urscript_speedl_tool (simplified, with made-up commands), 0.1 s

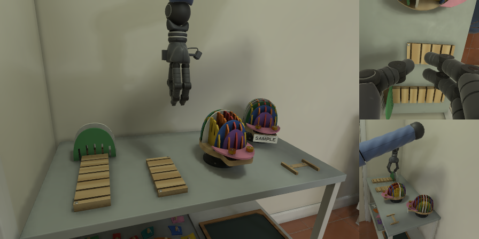R -2 165 713, 3 100 -7, 32 -7 -94, 14, tips 0 -19 177, 15 18 178, -15 17 178. Camera 1216, 2 32 95, 100 -5 0

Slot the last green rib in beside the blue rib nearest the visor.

speedl(in_tool([-0.281, -0.093, 0.030, 0.00, 0.00, 0.00]), a=5)
rq_move(231)
set_thumb([0.000, 0.000, 0.000])
set_index([0.000, 0.000, 0.000])
set_middle([0.000, 0.000, 0.000])
